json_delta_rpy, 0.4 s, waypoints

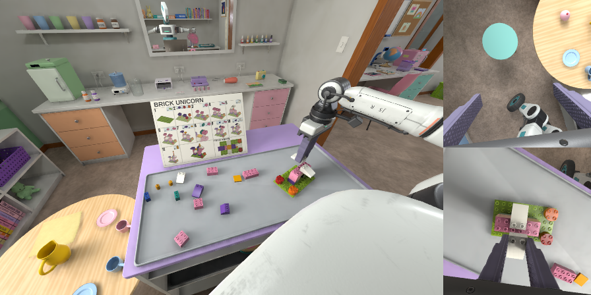R 288 -560 123, 0 1 -100, 3 100 1, 31. L 255 500 180, 0 0 -100, 84 -55 0, 128. Base. Head -37 40. Camera 137 -52 532, 61 -46 -65, -60 -80 0

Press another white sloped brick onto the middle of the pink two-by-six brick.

{"right": {"position": {"x": -0.9, "y": -2.2, "z": -5.5}, "rotation": {"roll": -0.3, "pitch": 0.0, "yaw": 0.0}, "grip": 0.00}, "left": {"position": {"x": 0.0, "y": 0.2, "z": -0.3}}, "head": {"pan": 0.1, "tilt": 0.0}}
